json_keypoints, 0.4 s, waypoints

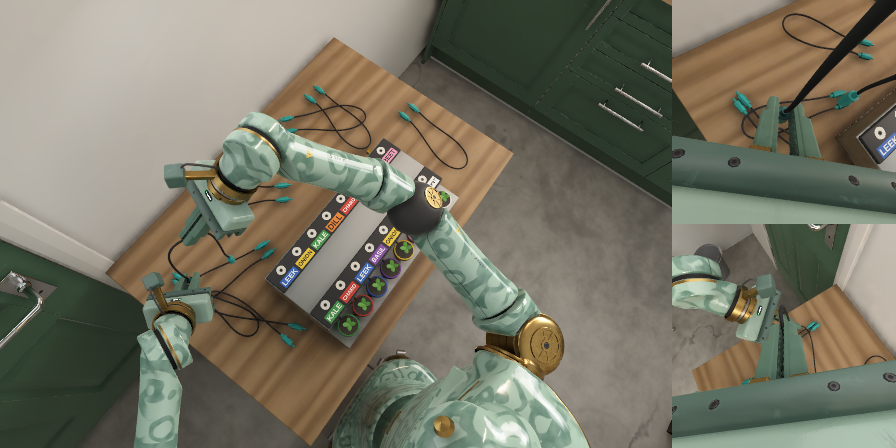R 655 -24 362, 25 65 -72, 94 -35 0, 3. L 676 30 162, 47 -50 -73, -72 -69 1, 12. Base. Camera 373 21 1030, 15 -29 -95, -80 -59 5
{"right": {"points": [625.7, -102.2, 448.3, 644.3, -20.1, 362.0, 665.9, -28.2, 362.0]}, "left": {"points": [619.8, 90.1, 249.4, 664.6, 19.1, 162.1, 687.7, 41.3, 161.8]}, "base": [0.0, 0.0, 0.000]}

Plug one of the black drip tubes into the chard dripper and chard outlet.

{"right": {"points": [624.7, -103.3, 445.9, 643.4, -21.0, 359.7, 666.2, -29.9, 359.7]}, "left": {"points": [619.3, 89.8, 253.3, 668.5, 23.0, 166.2, 682.9, 36.8, 165.9]}, "base": [0.1, 0.6, 0.000]}
